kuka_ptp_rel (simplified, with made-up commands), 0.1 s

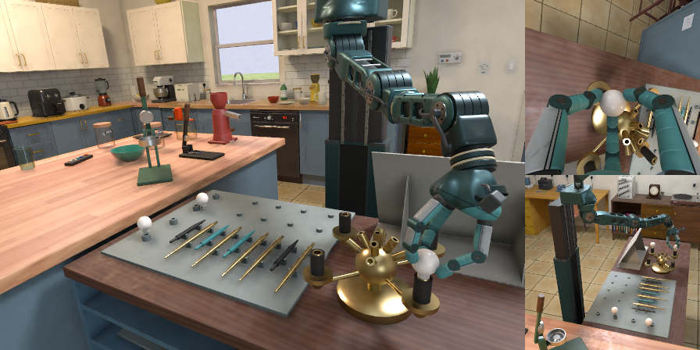R joints -35 68 26 -1 -60 132, 673 317 169, 35 -36 -86, -33 -91 25, 36, tips 0 -26 152, 23 13 152, -23 13 152. Torso joints 743. Base. Camera 1201 335 481, -82 -48 -31, -49 87 -6

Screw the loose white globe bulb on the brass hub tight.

PTP_REL {A1 0.00, A2 0.21, A3 -0.51, A4 -0.01, A5 0.29, A6 0.01}
GRIP(39.0)
SET_thumb({thumb_x 0.0, thumb_y -2.7, thumb_z 0.3})
SET_index({index_x 2.5, index_y 2.3, index_z 0.3})
SET_middle({middle_x -2.5, middle_y 2.3, middle_z 0.2})
